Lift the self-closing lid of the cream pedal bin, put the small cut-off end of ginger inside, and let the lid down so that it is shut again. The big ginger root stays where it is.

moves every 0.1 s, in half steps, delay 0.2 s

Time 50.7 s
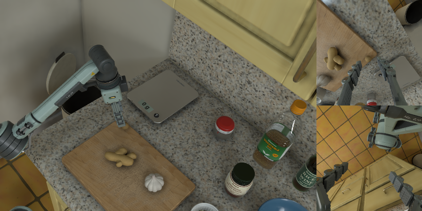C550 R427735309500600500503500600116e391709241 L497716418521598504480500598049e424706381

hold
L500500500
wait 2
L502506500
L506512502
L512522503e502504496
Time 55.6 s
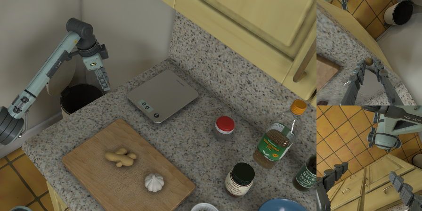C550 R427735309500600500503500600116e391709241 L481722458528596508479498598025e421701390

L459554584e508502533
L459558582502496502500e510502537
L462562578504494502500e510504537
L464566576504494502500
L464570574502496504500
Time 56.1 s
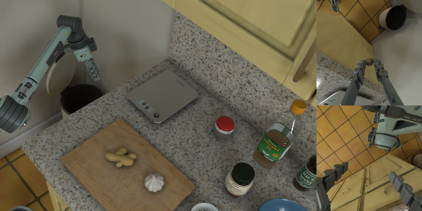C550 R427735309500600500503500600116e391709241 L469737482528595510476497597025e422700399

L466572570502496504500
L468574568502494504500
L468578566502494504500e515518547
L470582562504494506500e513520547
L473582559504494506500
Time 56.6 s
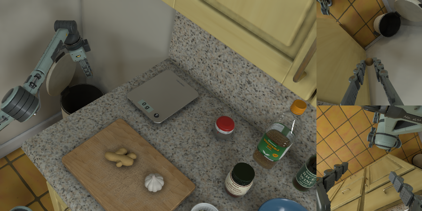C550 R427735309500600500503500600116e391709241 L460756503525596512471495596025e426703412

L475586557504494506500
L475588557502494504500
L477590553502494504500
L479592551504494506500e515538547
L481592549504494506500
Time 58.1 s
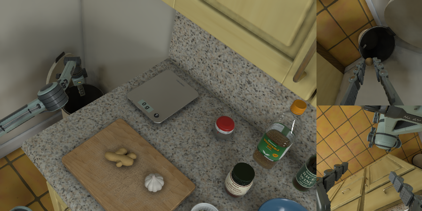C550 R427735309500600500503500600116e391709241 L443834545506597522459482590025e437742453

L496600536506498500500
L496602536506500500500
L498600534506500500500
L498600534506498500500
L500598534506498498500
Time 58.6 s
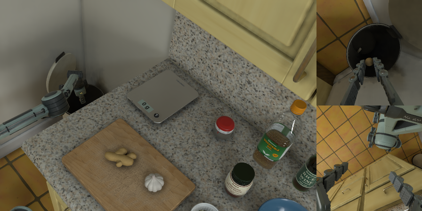C550 R427735309500600500503500600116e391709241 L441862555503596527458477588025e434765463

L500592528506500498500e455604521
L503580522e447604513
L505566514e441584515
L504548508502500498522e449556517
L504526502500500498500e467528508
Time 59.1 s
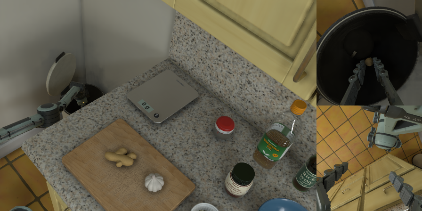C550 R427735309500600500503500600116e391709241 L440888564501595531457472586025e422793470

Le488508503
L502502498
hold
hold
hold
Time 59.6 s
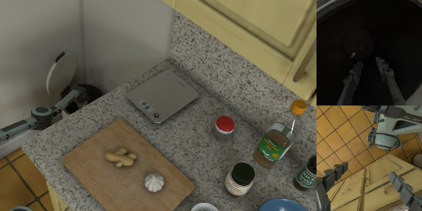C550 R427735309500600500503500600116e391709241 L440894565502595532457472586047e414801473

hold
L500482496502498498500
L498460492502496496500
L495432488502494492500
L489414483505490490500
L485402479507488490500
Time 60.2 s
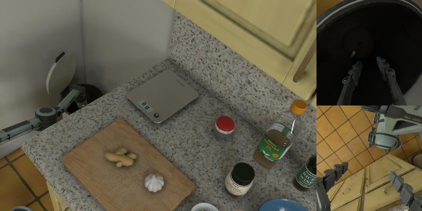C550 R427735309500600500503500600116e391709241 L440890564504595532455472585047e421796469

L481400479507486490500
L477402481507486488500
L477402483507486488500
L473402484509486488500e520418467
L471402484509488486496e514424469
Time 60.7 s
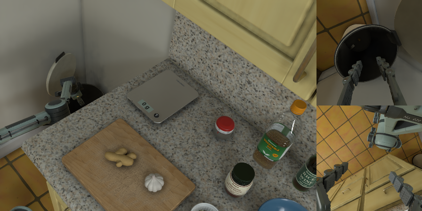C550 R427735309500600500503500600116e391709241 L435864559510592539443473578047e437770459

L467402486509488484500
L465404488509486484494
L461406488511486485500
L456408492511488483500
L452408497511488481497
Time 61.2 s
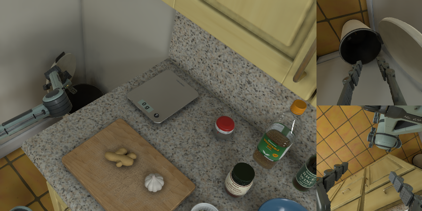C550 R427735309500600500503500600116e391709241 L428840555517586547432476569047e440748451

L450410505513486481495
L447418521513486479500
L448430541513486475500
L461456558513488475500
L478480567511490479500
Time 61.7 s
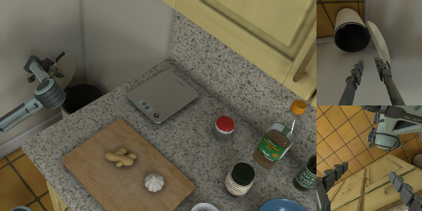C550 R427735309500600500503500600116e391709241 L413812555526575561419483555036e435732449

L490502564507490484500
L499512552505492488500
L506512534504494492500
L507510518
L506506508
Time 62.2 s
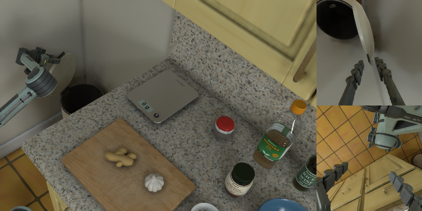C550 R427735309500600500503500600116e391709241 L408807571533564569412495546036e426732461

L502506504500500498500
hold
hold
hold
L500500500500500500477
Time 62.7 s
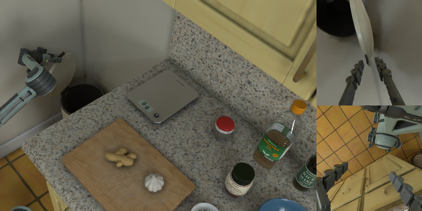C550 R427735309500600500503500600116e391709241 L408809574533563570411497545036e425734463

L500500500
hold
hold
hold
hold
L502500500
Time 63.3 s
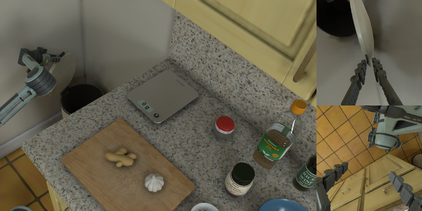C550 R427735309500600500503500600116e391709241 L409809574533563570411497545013e425734463

L508500496504502500500
L516502493506506500500
L527504487508512502500
L537506482512518503500
L549510477518522503500
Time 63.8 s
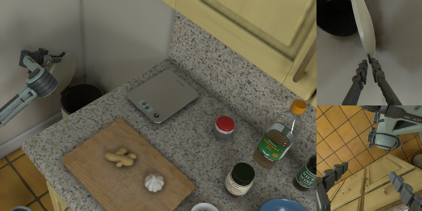C550 R427735309500600500503500600116e391709241 L411809573535561571412495548013e426734462

L557514475520526503506
L557516475520528505500
L553520477520530507512
L553522477518530509500
L551524479517530511518
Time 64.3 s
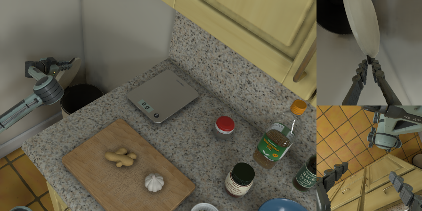C550 R427735309500600500503500600116e391709241 L425813566550550571426481565013e432740459

L549526483517530513500
L545530485515530515509
L545532485513530515500
L545532485513528515506
L543534484513528517500
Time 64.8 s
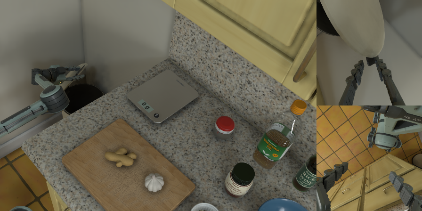C550 R427735309500600500503500600116e391709241 L438819561562546563448464577036e436750457

L543534484513528519507
L541536484511528521500
L539538486511526523506
L537542486511526523500
L537544486511526525500
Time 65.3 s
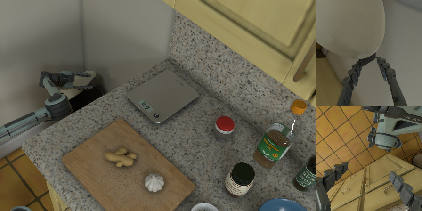C550 R427735309500600500503500600116e391709241 L451830556570551549482446582050e439760456

L535546488511524525500
L533548488509522527500
L531554488508520529500
L529556488508520529500
L525560487508518529500
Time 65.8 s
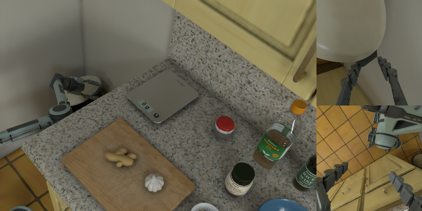C550 R427735309500600500503500600116e391709241 L461843552566564538515438577053e441771453

L523564487508516531500
L521566489508514531500
L519566491508512531500
L512558493509510527500
L508546494507506520500
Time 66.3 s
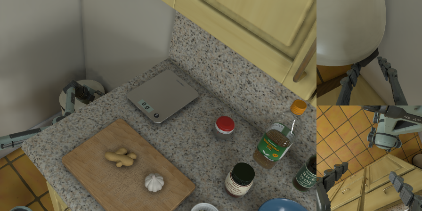C550 R427735309500600500503500600116e391709241 L468861549551579534545441567053e442783448

L504532496505504514500
L502522498503502510500
L502516500502500508500
L502512500502500506500
L500508500
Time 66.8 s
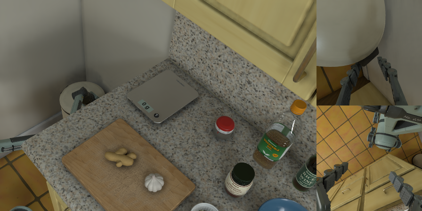C550 R427735309500600500503500600116e391709241 L470872548539584537557447562053e441791445

L500506500502502502500
L500506500
L500506500502500502500
L502508500502500502500
L502506498
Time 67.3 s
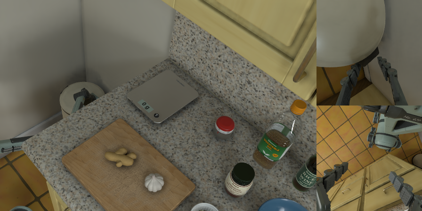C550 R427735309500600500503500600116e391709241 L470874548537585538559447561053e441793445

L500504500500500502500
hold
L500500500
hold
L500498498
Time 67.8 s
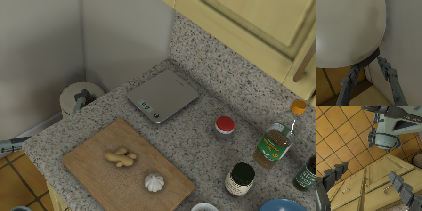C550 R427735309500600500503500600116e391709241 L470875548535585538560448561053e441794445

L494496492498504502500
L491490485494508504500
L487468485489514509500
L482442491485520515505
L476422505485520515500
L473414518489516513513e490464537
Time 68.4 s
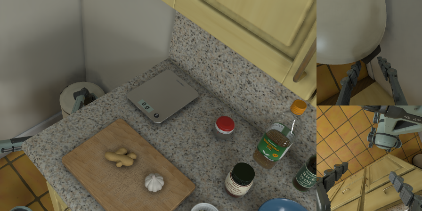C550 R427735309500600500503500600116e391709241 L468871545534588532566453559053e442791445

L470410528491512510500
L470414534496508504515
L474432531498504502500
L485454521
L493478510
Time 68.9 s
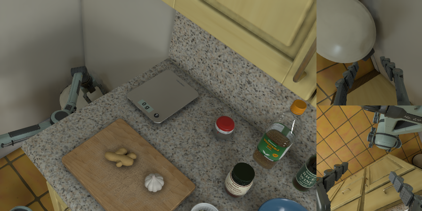C550 R427735309500600500503500600116e391709241 L461848550528594520577465553070e439780454

L498494504500500500500
hold
L500500500
hold
hold
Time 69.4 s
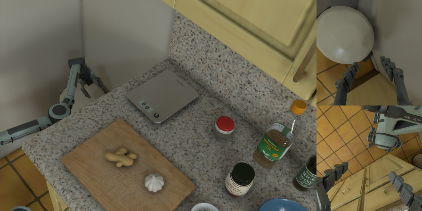C550 R427735309500600500503500600116e391709241 L458842553528594519578466553069e438777457

hold
hold
hold
hold
hold
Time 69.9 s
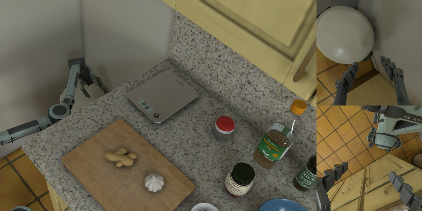C550 R427735309500600500503500600116e391709241 L458842553528594519578466553069e438777457

hold
hold
hold
hold
hold
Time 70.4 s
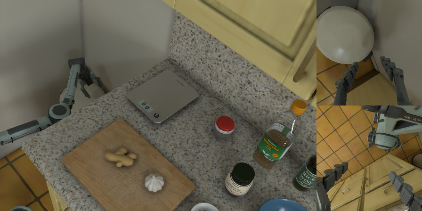C550 R427735309500600500503500600116e391709241 L458842553528594519578466553069e438777457

done
